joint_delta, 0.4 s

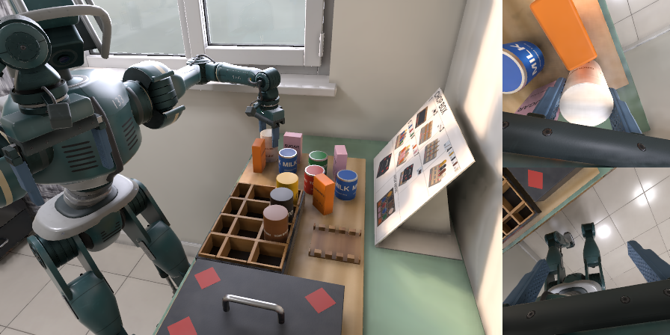R joints 143 44 -102 114 -46 98 -111, 313 -161 342, 0 0 -100, 0 -100 0, 110. L joints 103 117 -101 122 -94 94 -104, 227 505 85, -1 0 -100, -95 33 1, 56. Torso joints 353. Base. Camera 832 -353 638, -53 66 -53, 80 60 -5

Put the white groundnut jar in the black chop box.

R501500500499501501499500 L497487599497554580507490 T499 B500500500
